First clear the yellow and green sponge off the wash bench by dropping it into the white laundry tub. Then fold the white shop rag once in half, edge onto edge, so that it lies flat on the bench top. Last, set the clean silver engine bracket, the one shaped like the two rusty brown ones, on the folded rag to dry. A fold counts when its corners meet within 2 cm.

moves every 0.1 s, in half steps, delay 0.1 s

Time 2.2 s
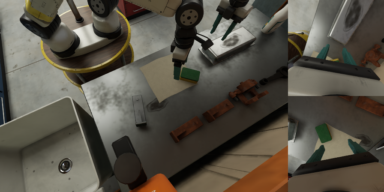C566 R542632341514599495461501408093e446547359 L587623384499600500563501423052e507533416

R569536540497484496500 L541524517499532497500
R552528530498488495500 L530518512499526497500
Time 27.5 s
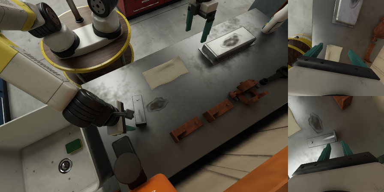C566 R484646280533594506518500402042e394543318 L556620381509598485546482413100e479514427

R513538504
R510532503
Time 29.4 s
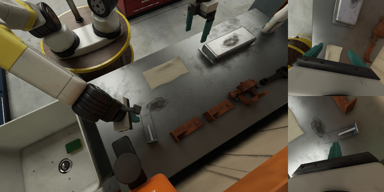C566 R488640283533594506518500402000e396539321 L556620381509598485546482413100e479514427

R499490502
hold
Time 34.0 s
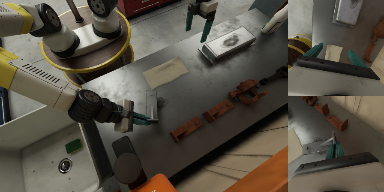C566 R501641285567574496494500400008e389539319 L556620381509598485546482413100e479514427

R506494585503536499500
R504494584503536499500
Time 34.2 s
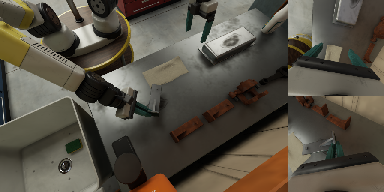C566 R502641294565575486480500402008e396531330 L556620381509598485546482413100e479514427

R505494582503536499500e577450608
R507494581503536499500e568464604
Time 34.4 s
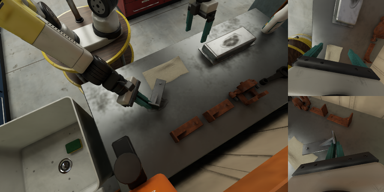C566 R502641303563574477466500406008e404525343 L556620381509598485546482413100e479514427

R506496580503536499500e560474598
R503498581503534499500e557482598
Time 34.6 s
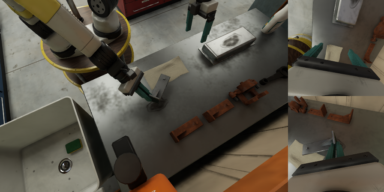C566 R503641311559575468453500412008e411522354 L556620381509598484546482413100e479514427

R504496584501534498500e553488603
R505494587501536498500e549494601
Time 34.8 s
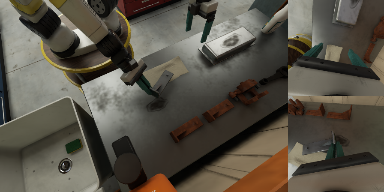C566 R503641320554575461441500419008e417520366 L556620381509598485546482413100e479514427

R505496587503536499500e542502593
R506496585503536499500e536508577
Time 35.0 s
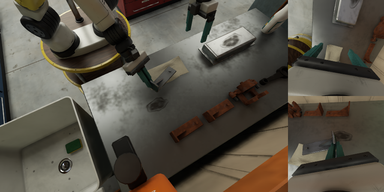C566 R504641329547574453430500429008e421520377 L556620381509598485546482413100e479514427

R508496586501536498500e533512560
R506504580501532498500
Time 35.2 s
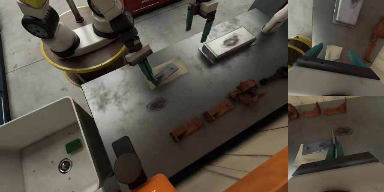C566 R504641338540575447420499440008e424521385 L556620381509598485546482413100e479514427

R504514571502526496500
R502532546502516496500
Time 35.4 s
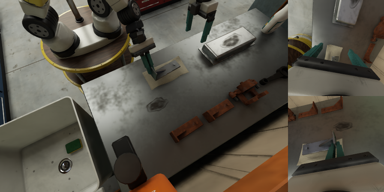C566 R504642344534575443415499447008e426522387 L556620381509598485546482413100e479514427

R501546521501506498500
R500544504
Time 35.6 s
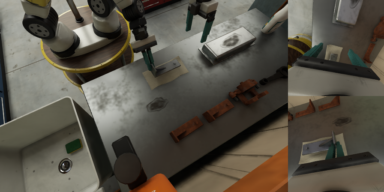C566 R505645350530575441411500454008e430524390 L556620381509598484546482413100e479514427

R499530502
R498514504
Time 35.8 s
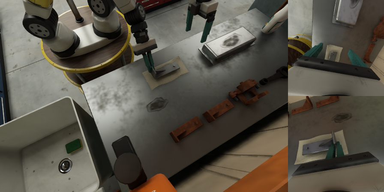C566 R505651350529575441411499454008e434527391 L556620381509598485546482413100e479514427

hold
R497496501499500497500
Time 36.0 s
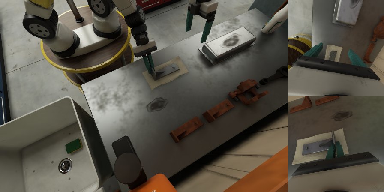C566 R505653350530575441411500454008e436528391 L556620381509598484546482413100e479514427

R497496501
hold
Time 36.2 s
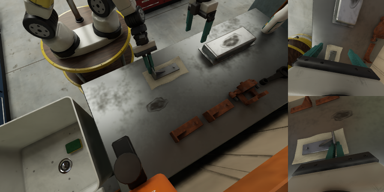C566 R505653350530575441411500454008e436528392 L556620381509598484546482413100e479514427

hold
hold
R498498499498500499522
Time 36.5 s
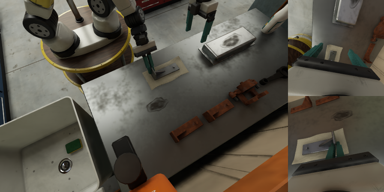C566 R505653350530575441411500454008e436528392 L556620381509598484546482413100e479514427

hold
R497498501
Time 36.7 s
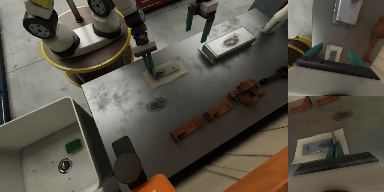C566 R505653350531574441411500454008e436528392 L556620381509598484546482413100e479514427

hold
hold
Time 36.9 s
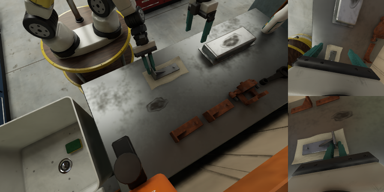C566 R505653350531574441411500454030e436528392 L556620381509598484546482413100e479514427

hold
R496498503
R492486512
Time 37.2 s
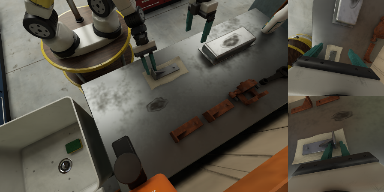C566 R505653350531574440411500454030e436528392 L556620381509598484546482413100e479514427

R487472523
R479454534
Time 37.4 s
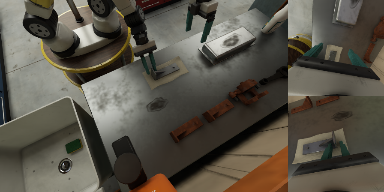C566 R504651352531574441411500454030e433526392 L556620381509598485546482413100e479514427

R472440540500500500540
R473424529500500500540
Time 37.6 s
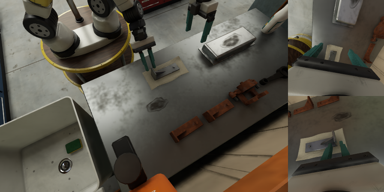C566 R502646356531574441411500454030e428522393 L556620381509598485546482413100e479514427

R472416511500500500540
R473414496499500502540
